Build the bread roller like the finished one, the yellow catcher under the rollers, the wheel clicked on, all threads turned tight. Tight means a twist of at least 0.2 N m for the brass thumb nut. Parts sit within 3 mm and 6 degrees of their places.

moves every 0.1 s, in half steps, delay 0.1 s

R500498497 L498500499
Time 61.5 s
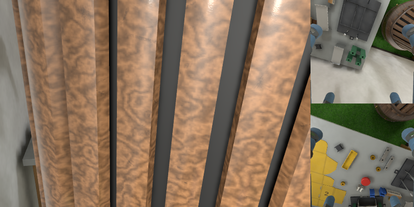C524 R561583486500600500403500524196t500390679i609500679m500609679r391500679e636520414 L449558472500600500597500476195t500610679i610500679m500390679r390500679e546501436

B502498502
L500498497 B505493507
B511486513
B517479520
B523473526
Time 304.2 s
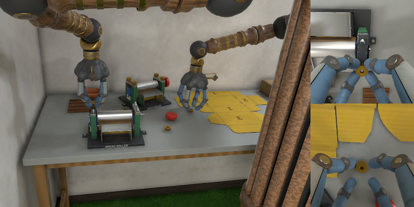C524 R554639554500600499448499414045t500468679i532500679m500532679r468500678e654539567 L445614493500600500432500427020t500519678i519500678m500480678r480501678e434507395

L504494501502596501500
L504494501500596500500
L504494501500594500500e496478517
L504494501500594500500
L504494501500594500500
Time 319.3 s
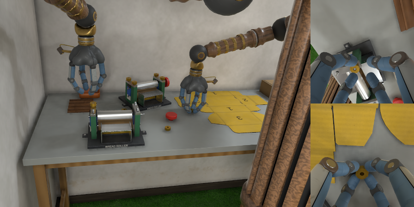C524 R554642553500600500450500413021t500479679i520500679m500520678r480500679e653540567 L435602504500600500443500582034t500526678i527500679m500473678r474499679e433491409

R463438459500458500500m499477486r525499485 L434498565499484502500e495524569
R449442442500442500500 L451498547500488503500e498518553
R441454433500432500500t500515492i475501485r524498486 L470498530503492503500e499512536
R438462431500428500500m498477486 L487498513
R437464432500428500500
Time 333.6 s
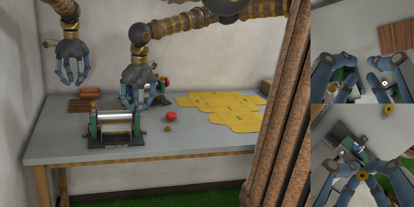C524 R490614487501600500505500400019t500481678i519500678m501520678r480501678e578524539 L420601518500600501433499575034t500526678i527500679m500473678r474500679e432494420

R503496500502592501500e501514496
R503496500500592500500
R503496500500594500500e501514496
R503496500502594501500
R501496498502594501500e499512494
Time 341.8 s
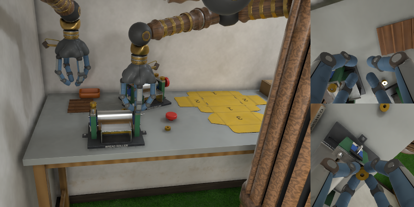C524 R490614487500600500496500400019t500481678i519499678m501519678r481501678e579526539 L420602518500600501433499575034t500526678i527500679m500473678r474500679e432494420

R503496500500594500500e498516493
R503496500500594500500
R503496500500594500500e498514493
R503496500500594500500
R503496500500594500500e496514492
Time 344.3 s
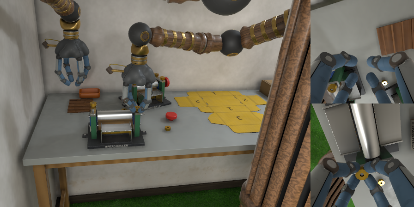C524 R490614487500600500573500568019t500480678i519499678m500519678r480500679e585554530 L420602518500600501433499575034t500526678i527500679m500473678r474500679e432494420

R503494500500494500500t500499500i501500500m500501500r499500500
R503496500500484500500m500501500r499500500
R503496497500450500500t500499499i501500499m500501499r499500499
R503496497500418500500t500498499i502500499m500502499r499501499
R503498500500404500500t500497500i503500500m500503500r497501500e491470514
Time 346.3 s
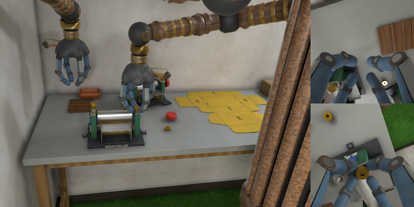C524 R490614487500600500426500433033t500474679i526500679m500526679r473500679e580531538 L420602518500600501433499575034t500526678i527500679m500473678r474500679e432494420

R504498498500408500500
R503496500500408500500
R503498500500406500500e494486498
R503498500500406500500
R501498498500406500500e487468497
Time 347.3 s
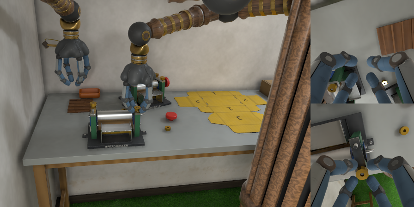C524 R490614487500600500582500442033t500474679i526500679m500526679r473500679e577520539 L420602518500600501433499575034t500526678i527500679m500473678r474500679e432494420

R503498500500406500500
R503498500500406500500e495494496
R503498500500408500500
R503498497500408500500e494488495
R504498498500428500500e491478495
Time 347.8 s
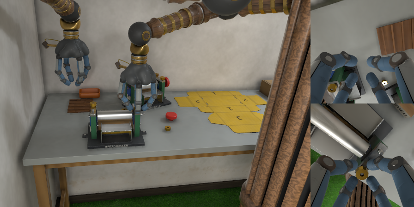C524 R490614487500600500596499527033t500474679i526500679m500526679r473500679e577517539 L420602518500600501433499575034t500526678i527500679m500473678r474500679e432494420

R503496500500466500500
R501498498500492500500
hold
hold
Rt500505500i495500500m500495500r505500500
hold
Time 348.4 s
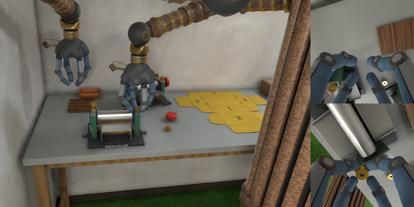C524 R490614487501600500591499542033t500474679i526500679m500526679r474500679e576515539 L420602518500600501433499575034t500526678i527500679m500473678r474500679e432494420

R504498498500506500500t500505500i495500500m500495500r505500500
R504498498500516500500t500505500i494500500m500495500r505500500
R503498500500546503500t500501500i499500500m500499500r501500500e498502499
R503498500500578503500t500507496i490500495m499490495r510500495
R503500500500592500500t500513492i481501488m499481488r519499489e498508496
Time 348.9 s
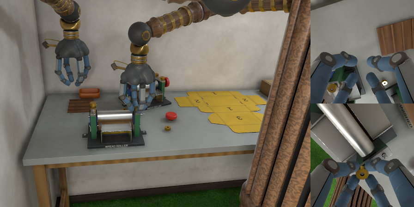C524 R490614487500600500598500518024t500479680i521500680m501522680r478500680e577516539 L420602518500600501433499575034t500526678i527500679m500473678r474500679e432494420

R503498500500594500500t500517490i476501485m499475485r524499485
R503496500500594500500m498477486e500510497
R503496497500592500500t500515491i478502487
R503496497500592500500e512564495
R503496500502594501500e516582493
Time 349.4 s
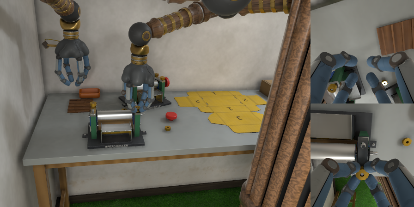C524 R490614487500600500570500428019t500481678i519499678m501519678r480501678e578523539 L420602518500600501433499575034t500526678i527500679m500473678r474500679e432494420

R503496500502594501500
R503496500500594500500e501522493
R501496498500594500500
R501496498500592500500
R503496500502592501500r522497486e501520493
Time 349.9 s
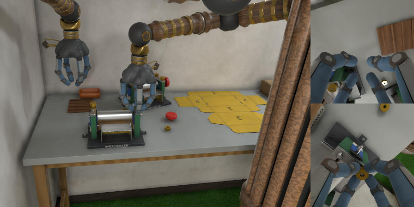C524 R490614487500600500496500400019t500481678i519499678m501520678r480501678e580532538 L420602518500600501433499575034t500526678i527500679m500473678r474500679e432494420

R503496500502596501500
R501496498500598500500e499516492
R503494500500598500500
R503496500502598501500
R503496500502598501500e500522490
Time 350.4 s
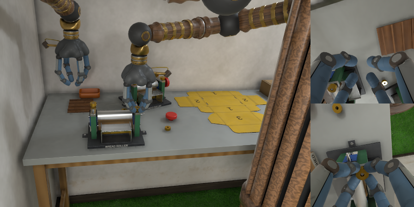C524 R490614487500600500418501442019t500481678i519500678m501520678r480501678e582538536 L420602518500600501433499575034t500526678i527500679m500473678r474500679e432494420

R503494500500596500500
R503494500500594500500i478503487m497477486r522497487e499514492
R503494500502590501500e498504496
R503494500502588501500
R503494500502592501500e500518490
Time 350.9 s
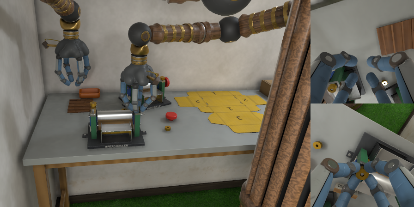C524 R490614487500600500404500528019t500481678i519500678m501519678r480500678e583543535 L420602518500600501433499575034t500526678i527500679m500473678r474500679e432494420

R503494500500596500500
R503496500500596500500e501522486
R503494500502598501500
R503494500502598501500e501524486
R503494500502598501500
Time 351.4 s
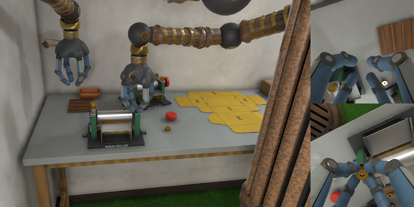C524 R490614487500600500464500593019t500481678i519500678m500519678r480500678e584550532 L420602518500600501433499575034t500526678i527500679m500473678r474500679e432494420

R503494500502598501500
R503494500500598500500e501524480
R504494498500598500500
R504494498502598501500e499524479
R504494498502570501500
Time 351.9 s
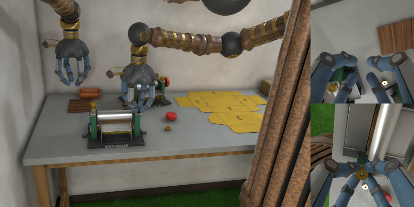C524 R490614487501600500554500584019t500481678i519500678m500519678r480500678e585558527 L420602518500600501433499575034t500526678i527500679m500473678r474500679e432494420

R504494498502530501500
hold
hold
Rt500510495i486501492m498485492r515499492
R504494498500498500500t500502499i497500498m500496498r504500498
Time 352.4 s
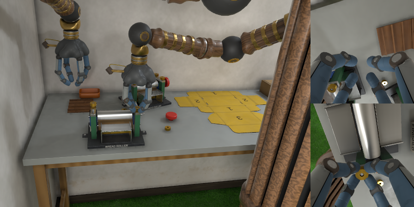C524 R490614487500600500571500570020t500480678i519500678m500519678r480500678e586560526 L420602518500600501433499575034t500526678i527500679m500473678r474500679e432494420

R504494498500494500500t500499500i501500500m500501500r499500500
R503496500500484500500t500499500i501500500m500501500r499500500
R503496500500450500500t500499499i501500499m500502499r498500499
R504496498500416500500t500498499i502500499m500502499r498500499e490468518
R504498498500402500500t500497499i503500499m500503499r497500499
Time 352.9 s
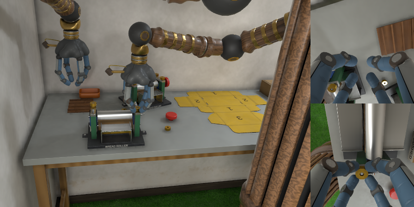C524 R490614487500600501541499591026t500477678i522500678m500523678r477499678e585556528 L420602518500600501433499575034t500526678i527500679m500473678r474500679e432494420

R503498500500400500500t500497500i503500500e490464518
R503498497498402499500m500502500
R501498498498402499500i502500501m500502501r499501501e490466512
R503498500500402500500i502500501m500502501r499501501
R503498500500404500500
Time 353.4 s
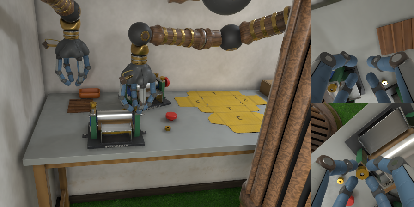C524 R490614487500600501450499587032t500474678i526500678m500525678r474500678e584548533 L420602518500600501433499575034t500526678i527500679m500473678r474500679e432494420

R503498500500404500500t500499501e491470511
R503498500500402500500
R503496500498402499500
R504498498498402499500e491474505
R501498498500402500500
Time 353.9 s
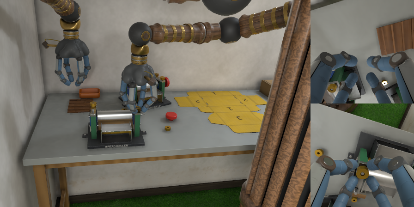C524 R490614487500600500401500512034t500473679i526500679m500526678r474500679e582540536 L420602518500600501433499575034t500526678i527500679m500473678r474500679e432494420

R504498498500404500500e489472504
R503496497500404500500
R503498500500402500500
R503498500500402500500e490474502
R503498500500406500500
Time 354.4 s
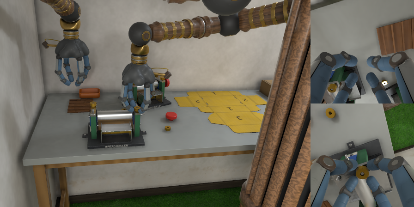C524 R490614487500600500438500421034t500473679i526500679m500526678r474500679e581533538 L420602518500600501433499575034t500526678i527500679m500473678r474500679e432494420

R501496498500408500500
R504498498500406500500e493484499
R504498498500406500500
R503498500500408500500e491482498
R501498498500408500500
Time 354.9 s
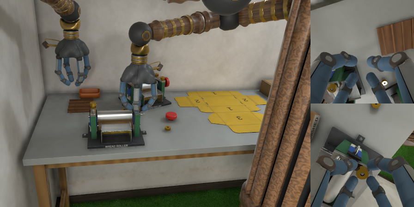C524 R490614487500600500514500401034t500473679i526500679m500526678r474500679e580528539 L420602518500600501433499575034t500526678i527500679m500473678r474500679e432494420

R503498500500406500500
R504498498500406500500e491484498
R503498500500408500500
R503498500500408500500e487468497
R503498500500408500500
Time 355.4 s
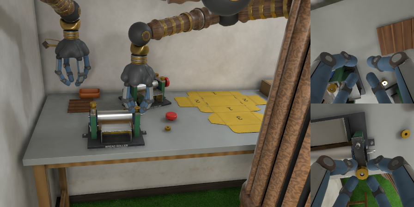C524 R490614487500600500586500448034t500473679i526500679m500526678r474500679e578523539 L420602518500600501433499575034t500526678i527500679m500473678r474500679e432494420

R501496498500406500500e491482495
R503498497500406500500
R504498498500408500500e493484496
R504498498500412500500e493478496
R501496498499442502500
